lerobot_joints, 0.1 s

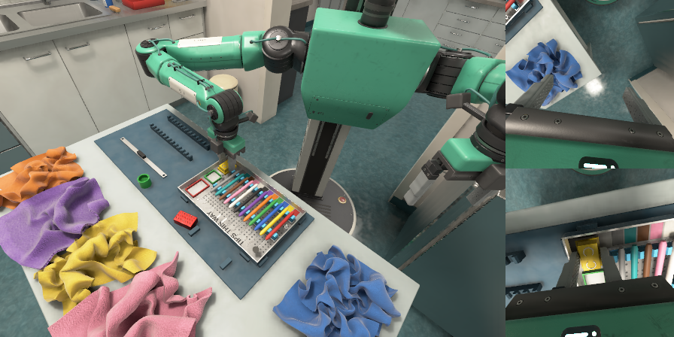R joints 50 79 -55 140 82 -92 88, 364 -338 31, 0 0 -100, 51 86 0, 33. L joints 109 35 -87 102 -72 100 -96, 540 127 251, 0 0 -100, -25 97 1, 110. Torso joints 560. Base. Camera 883 -165 598, -67 -12 -73, -22 97 5
{"right_j1.pos": 49.7, "right_j2.pos": 79.3, "right_j3.pos": -55.0, "right_j4.pos": 139.6, "right_j5.pos": 81.6, "right_j6.pos": -91.9, "right_j7.pos": 88.3, "right_grip.pos": 30, "left_j1.pos": 109.1, "left_j2.pos": 34.7, "left_j3.pos": -87.2, "left_j4.pos": 102.1, "left_j5.pos": -71.6, "left_j6.pos": 100.0, "left_j7.pos": -96.1, "left_grip.pos": 100, "t1.pos": 559.9, "forward.pos": 0.0, "left.pos": 0.0, "turn_left.pos": 0.0}

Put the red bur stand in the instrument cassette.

{"right_j1.pos": 50.2, "right_j2.pos": 79.3, "right_j3.pos": -54.6, "right_j4.pos": 139.7, "right_j5.pos": 82.3, "right_j6.pos": -92.4, "right_j7.pos": 88.4, "right_grip.pos": 30, "left_j1.pos": 109.1, "left_j2.pos": 34.7, "left_j3.pos": -87.2, "left_j4.pos": 102.1, "left_j5.pos": -71.6, "left_j6.pos": 100.0, "left_j7.pos": -96.1, "left_grip.pos": 100, "t1.pos": 560.0, "forward.pos": 0.0, "left.pos": 0.1, "turn_left.pos": 0.0}
